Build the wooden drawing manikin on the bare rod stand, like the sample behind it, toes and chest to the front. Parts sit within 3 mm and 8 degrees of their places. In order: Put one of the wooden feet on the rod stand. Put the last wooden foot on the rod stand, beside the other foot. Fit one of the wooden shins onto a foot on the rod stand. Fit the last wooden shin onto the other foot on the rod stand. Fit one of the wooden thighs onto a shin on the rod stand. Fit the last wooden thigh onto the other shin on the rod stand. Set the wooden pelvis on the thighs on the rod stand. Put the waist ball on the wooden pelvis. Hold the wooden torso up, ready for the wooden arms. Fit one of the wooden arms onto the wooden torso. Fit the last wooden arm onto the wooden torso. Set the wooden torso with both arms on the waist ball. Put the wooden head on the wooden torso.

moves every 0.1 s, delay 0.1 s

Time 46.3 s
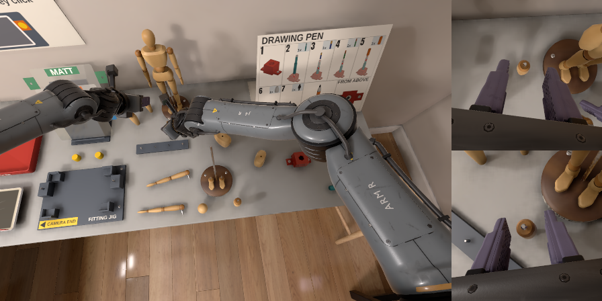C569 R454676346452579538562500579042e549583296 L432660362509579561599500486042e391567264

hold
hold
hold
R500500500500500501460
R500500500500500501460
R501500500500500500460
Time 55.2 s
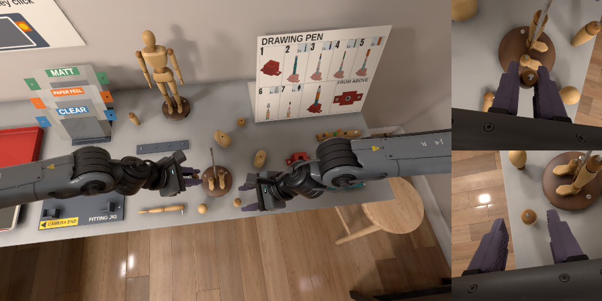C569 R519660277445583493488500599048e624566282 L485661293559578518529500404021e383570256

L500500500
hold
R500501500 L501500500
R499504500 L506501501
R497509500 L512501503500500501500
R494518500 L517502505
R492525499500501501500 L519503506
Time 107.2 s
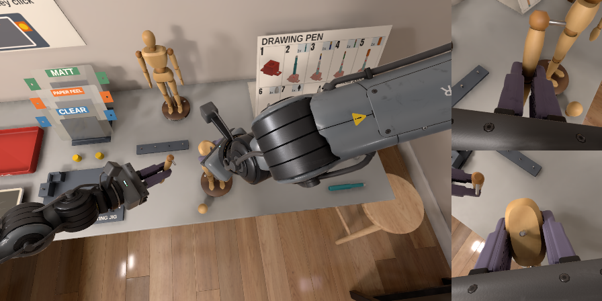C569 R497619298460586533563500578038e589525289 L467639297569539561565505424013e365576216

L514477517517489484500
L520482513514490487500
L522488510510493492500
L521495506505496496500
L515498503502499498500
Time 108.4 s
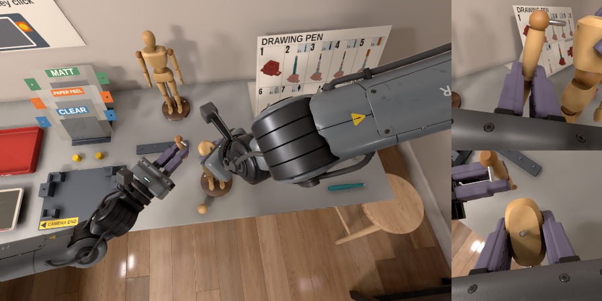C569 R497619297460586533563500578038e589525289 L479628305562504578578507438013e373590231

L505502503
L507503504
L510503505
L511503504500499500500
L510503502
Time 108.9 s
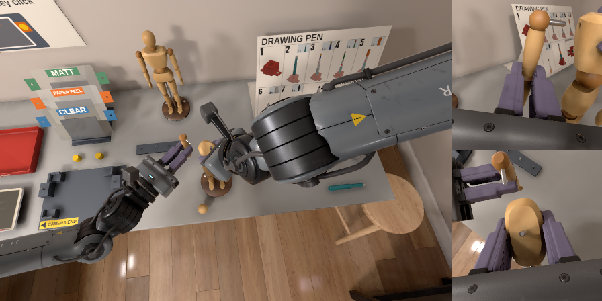C569 R497619297460586533563500578038e589525289 L483629308562504578578507438013e376594236

L508502500e506504509
L506500498
L505500497
L505501496
L505500496
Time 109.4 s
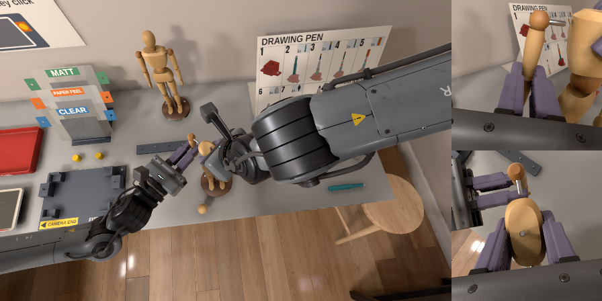C569 R497619297460586533563500578038e589525289 L486630307561504579579507439013e378595238

L505500495
L506500495
L506501495
L504501496
hold
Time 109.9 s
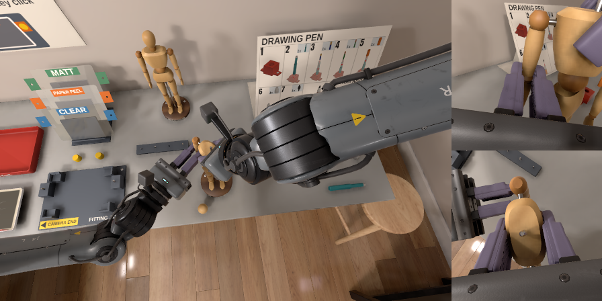C569 R497619297460586533563500578038e589525289 L489630305561503579579506439014e379598239

L501501499
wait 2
L500501499500500501510
L500501499500500501509
hold
L501501499
hold
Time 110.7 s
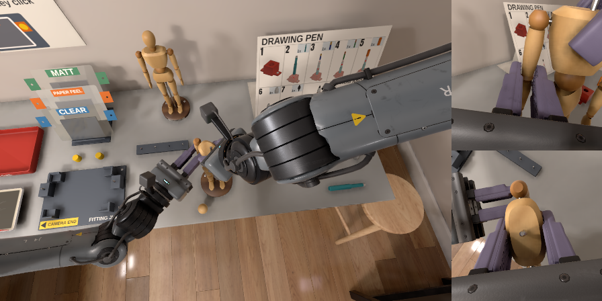C569 R497619297460586533563500578038e589525289 L490630305561504579579507439023e379598239

hold
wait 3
L498500498
L495500494
L488499485
L483501476499501501500
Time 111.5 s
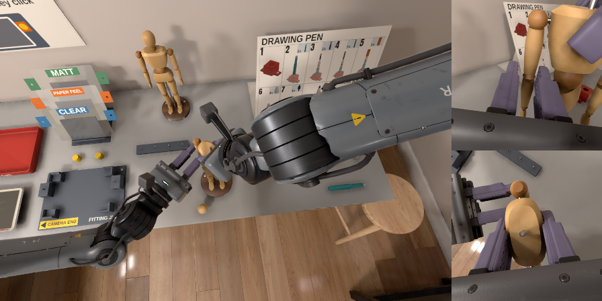C569 R497619297460586533563500578038e589525289 L488630303561504579579507439023e377597236

L486513470494507504500
L494526469489513508500
L501530475486517513500
L505529480484519516500e490467499
L504527483483519519500
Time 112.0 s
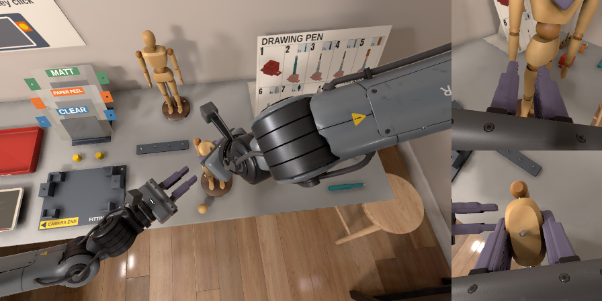C569 R497619298460586533563500578038e589525289 L484639289572522566567506426023e370587227

L503526483484519521500
L501523482486518522500
L500520481488517523500
L498518481489517524500
L497517483491516524500e524476548
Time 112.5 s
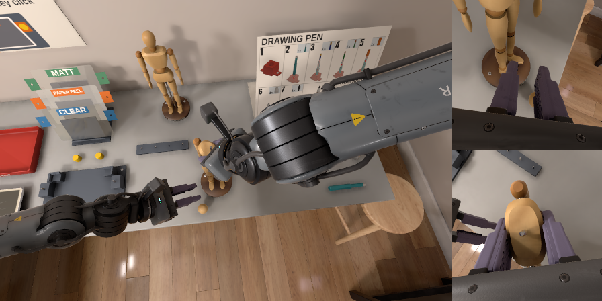C569 R497619297460586533563500578038e589525289 L485653278569567526533502406023e373572241

L498516486493514522500
L498516489495511519500
L500515492498508514500
L501514495499504508500
L501509497499502504500
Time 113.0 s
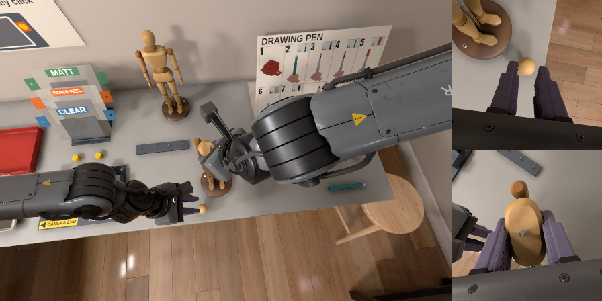C569 R497619297460586533563500578038e589525288 L484660272547588507513501401023e385566258

L501505498
L501502500500500500500
hold
hold
hold
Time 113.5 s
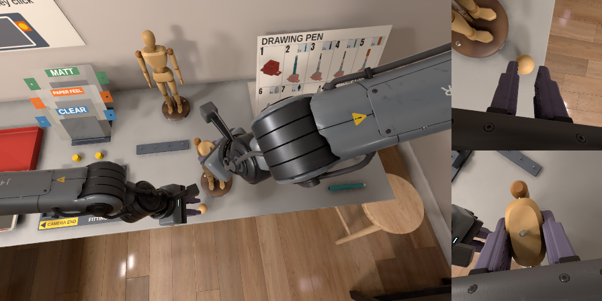C569 R497619297460586533563500578038e589525289 L485663272544589505512500401023e387566261

R500499499500498500500 L501504500500500500531
R500497499500495500500 L502509500
R500497499500491501500 L505518500
R500499499500487501500 L507525501500500499500
R500500499500485500500 L507527501
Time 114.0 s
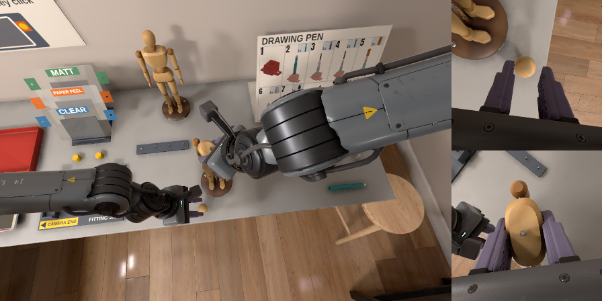C569 R496618297456585527552500585038e594527288 L487670272545589505512500401045e390572263

R499500499500485500500 L506525501
R499500499500484500500 L505520500
R500499499500484500500 L503514500e506507504
R500499499500484500500 L501508500
R500500499500484500500e506502498
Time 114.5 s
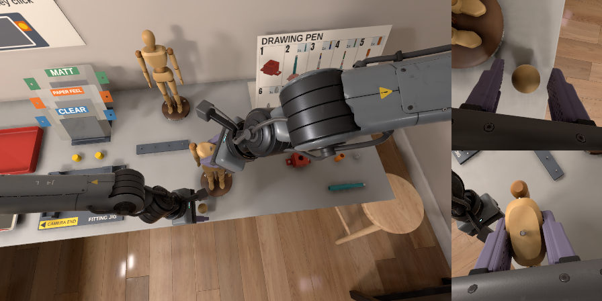C569 R496618297450586513524500597038e601531288 L489680272545589505512500401054e393578265

R500500499500484500500 L500501500
R500500499500485500500
R500500499500485500500
R500500499500486500500
R500501499500490500500
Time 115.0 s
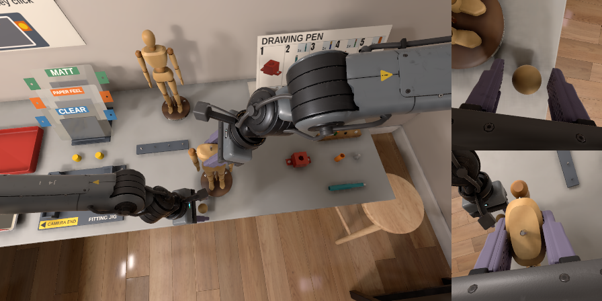C569 R496618296448586498495500600038e602532288 L489680272545589505512500401054e393578265

R500502499500494500500
R500502500500497500500
hold
R500500500
hold
R500500500500500500514 L500500500500500500460
L500500500500500500460
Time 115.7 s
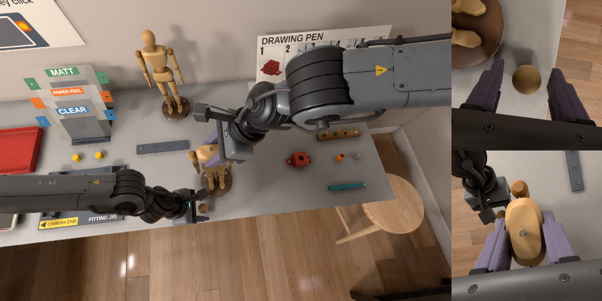C569 R496619296449586494489500599038e602533288 L489680272545589505512500401054e393578265

L500500500500500500460
hold
hold
L500500500500500500461
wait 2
L500499500
R501498500 L500497500
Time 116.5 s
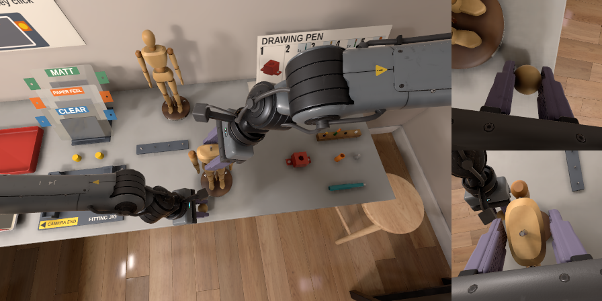C569 R496619296449586494489500599052e602533288 L489680272545589505512500401030e393578265

R503494500 L500493500
R509487501 L500481502
R517481503 L500468504500499499500
R527480506e526491482 L496458508500499497500
R535486509e531495479 L491452511501499495500
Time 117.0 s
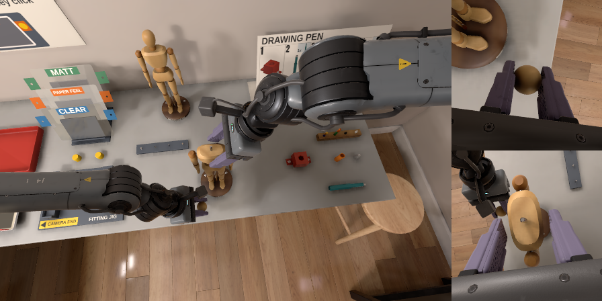C569 R502612297449586495489500599052e610530283 L489670274546588506512500401030e389570263

R539498511 L485449512501498494500
R540509512500500501500 L482450512500498494500
R538515514 L482450513500498495500e480472470
R536517515499500501500 L484450515e485473475
R532515514499500502500 L487449515500499500500e491475481
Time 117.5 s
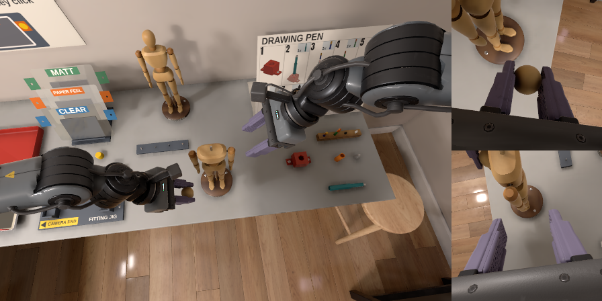C569 R523615304447585495489500599052e626536273 L480642281554583509516500401030e377556247

R528512511 L492449514500498501500e497474487
R521508508 L497449514499498503500
R515504506e510512495 L501449514499498504500
R509502503 L506450515499498505500
R504501501 L511453514499499506500
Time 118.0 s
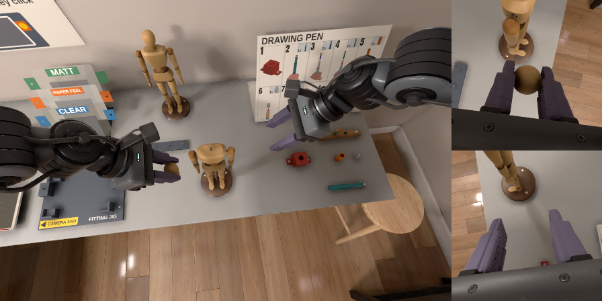C569 R535620309446584494489500599052e633542269 L478613288550586510520500402030e379540245

L518462512499499505500
L522471511499499503500
L521483508
L517491505
L510497502
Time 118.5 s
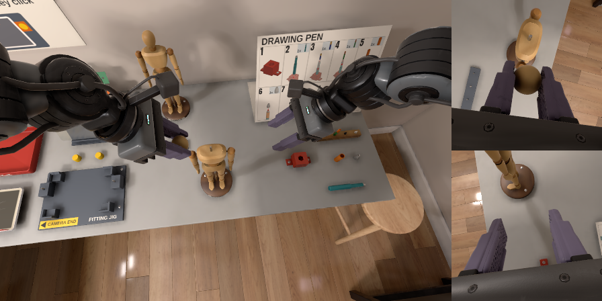C569 R535620309446584494489500599052e633542269 L487597294544589509521500402030e390530253

R500500500 L505499501e504495501
hold
hold
hold
L505500501
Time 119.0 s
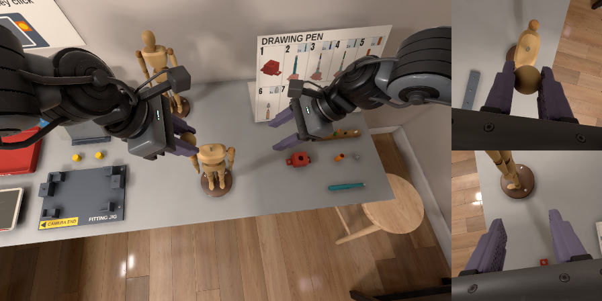C569 R535620309446584494489500599052e633542269 L489597294545589509521500402030e391528253

L510501502
L515501503
L518502504501500500500
L517503504
L513504503
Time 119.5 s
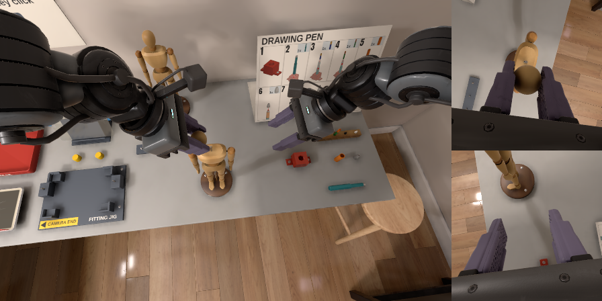C569 R535620309446584494489500599052e633542269 L495597296545589510521500402030e396527257

L508505502
L504505501
L501505500
L500507500
L500511500
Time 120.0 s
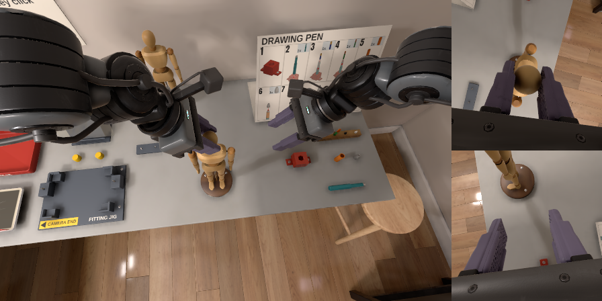C569 R535620309446584494489500599052e633542269 L499600297545589510521501402030e399529261

L500513500
L500511500
L499507500
hold
hold
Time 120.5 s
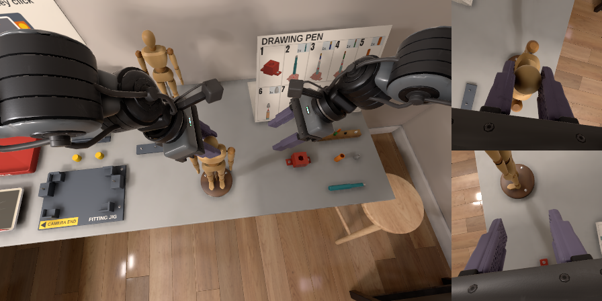C569 R535620309446584494489500599052e633542269 L499605297545589510521501402030e399531262

L500501500500501501500
hold
hold
L500501500500500500513
hold
hold
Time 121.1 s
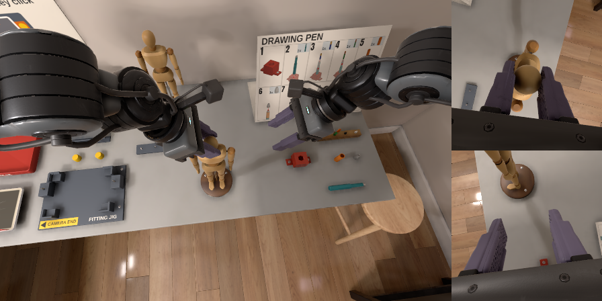C569 R535620309446584494489500599052e633542269 L499605297545589510520501402030e399531262

hold
L500499500
L498498500
L495496499
L489490497
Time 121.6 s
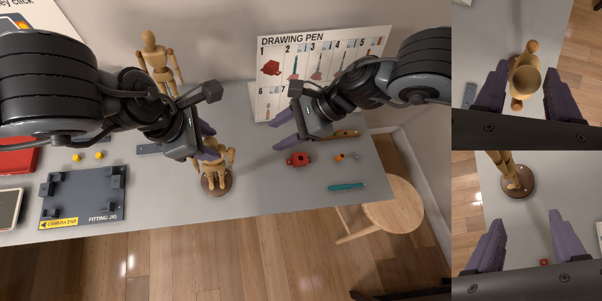C569 R535620309446584494489500599052e633542269 L499605297545589510520500402043e398531262

L482483496
L476478495e482492477
L474476495
L475477495
L478479495
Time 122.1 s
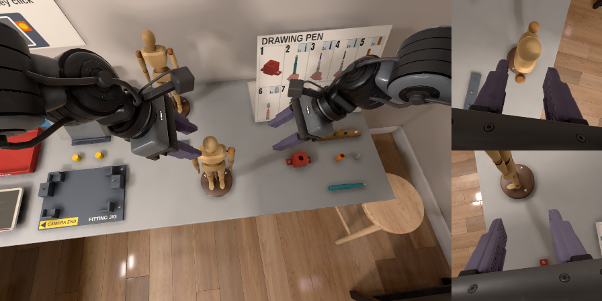C569 R535619309446584494489500599052e633542269 L489596294545589510520501402043e391528253

L483485496
L488490497
L494494499
L497497500
hold
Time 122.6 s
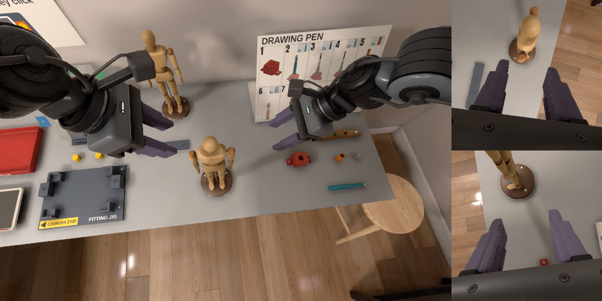C569 R535619309446584494489500599052e633542269 L481588293545589510520501402043e385528245

hold
hold
R499499497500500501460 L499502500500500500460
R497498494500500503460 L498506500500500499460
R491496490499500509460 L495514500501500494460
R485493486499500516460 L493521500502501488500
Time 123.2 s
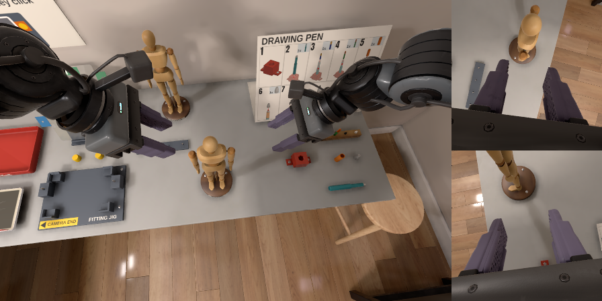C569 R534619307443582494489500599038e635545267 L480590293546588510520500402041e382531243

R480491485498499522469 L493526500503503481467
R477490486497499526500 L494528500504503475500e468549467
R477491489497500525500 L493528501504503473500
R479492491498500522500 L493527501504503474500
R482496494498499516500 L497525501503503477500
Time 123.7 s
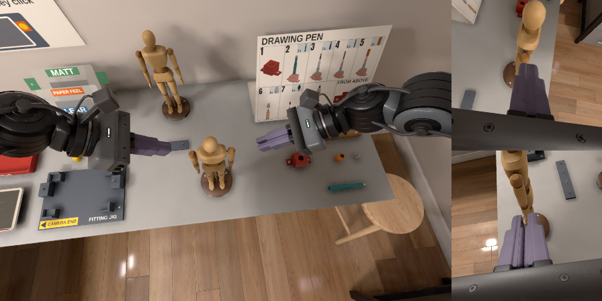C569 R524615300417555491489500599000e642555262 L476603293574566511515499401000e370551231

R485499496499500509500 L502522501503502481500
R490500499500500504500 L507516502502501488500
R495501499 L510510502501500495500
L509505502500500498500
L505502501
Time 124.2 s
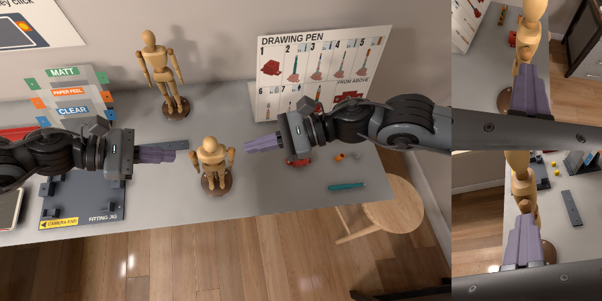C569 R517614298409541489488499599000e641560263 L479614294590541511512500401000e368563228

R500500500
hold
hold
R495500499 L504500501
R490500499e495496508 L508500501
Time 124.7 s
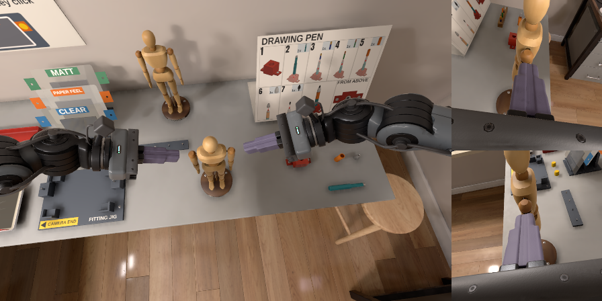C569 R516614298409541489488500599000e641560264 L480614294591541511512500401000e368563229

R489500499 L509500502
R490500499 L509500502
R492500499 L508500501
R495500500 L505500500
R497500500 L503500501
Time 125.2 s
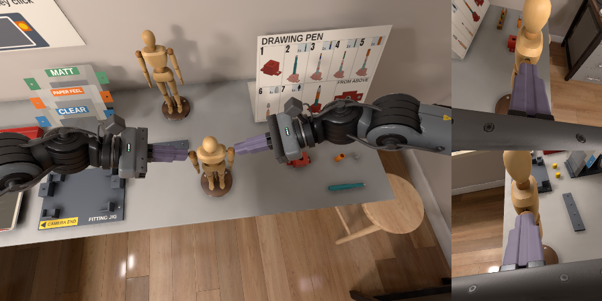C569 R512614298409541489488500599000e638559268 L484614294591541511512500401000e369563233

R498500499 L503500501
R498500499
hold
hold
R499500500
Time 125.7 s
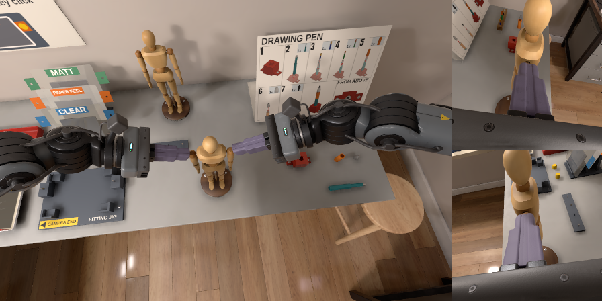C569 R511614298409541489488499599000e637559268 L485614295591541511512500401000e370563234

R500500500
R501500500 L498500499
R505500501 L494500499
R509500501 L491500499
R511500501 L490501499
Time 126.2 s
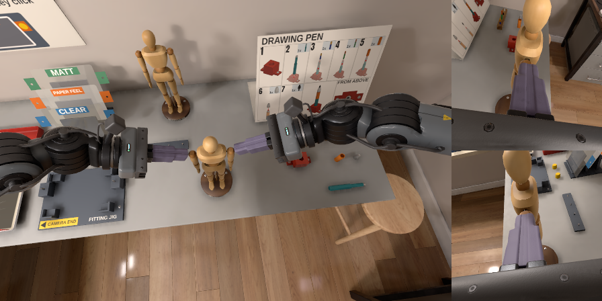C569 R512614298409541489488500599000e638559267 L483614294591541511512500401000e369563233

R511501501 L490501499
R508500501 L492500499
R505500501 L494499499
R503500501
L499500500
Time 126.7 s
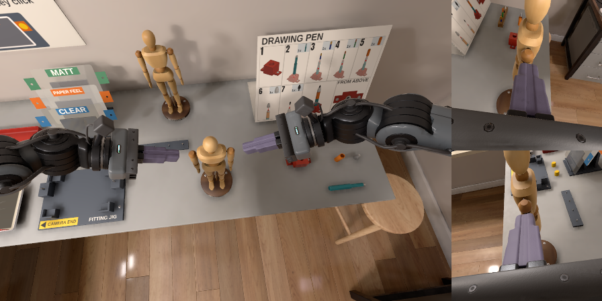C569 R517614298409541489488500599000e641559264 L479614294591541511512500401000e368563229

hold
hold
R503500500499500500540 L497500500500500500540
R508499501500500499540 L492499499500500502540e500495495
R515498502501500492540 L485498498500500508540
R521496502501500485540 L479497497499500514540
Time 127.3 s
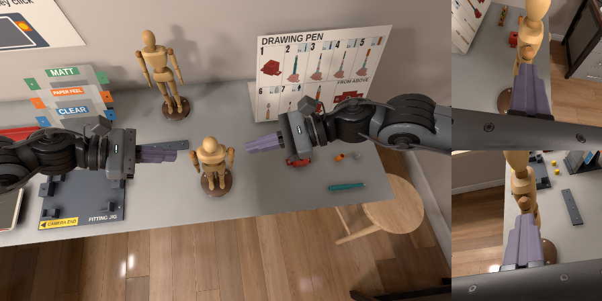C569 R520614299410543489488500599010e642558261 L476614294590543511512500401005e367561226

R522493503502500481540 L478493498498500519540
R520491503502500480528 L480490498498501520534
R517491502502500483500e495478501 L483491499498501517500
R514493501501500489500e497483499 L486493499498500511500
R510496501500500494500 L491495498499500506500
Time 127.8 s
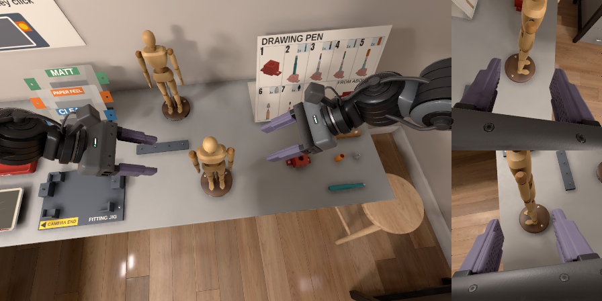C569 R530609300428569492488500599060e642548260 L466610292572569509512501401060e368554226

R505498501 L496497499
R501499500 L499499500
hold
hold
hold
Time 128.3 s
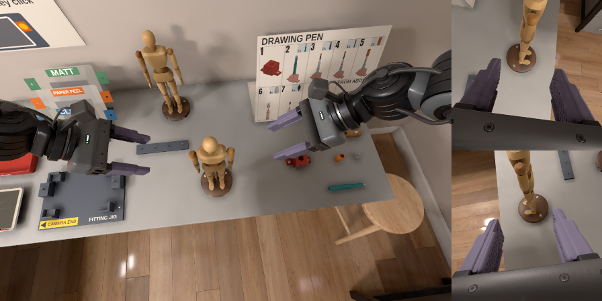C569 R532609300430571491489501599060e642548259 L464609292570571508511500401060e368553226

hold
hold
hold
hold
hold
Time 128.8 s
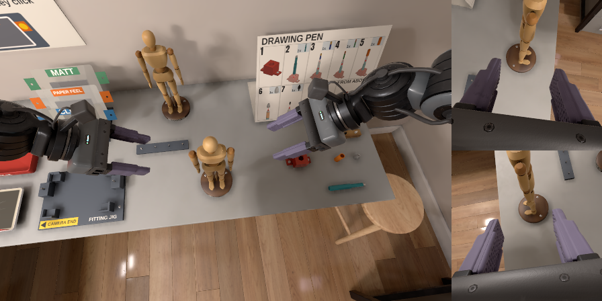C569 R532609300430571491488501599060e642548259 L464609292570571508511500401060e368553226

done
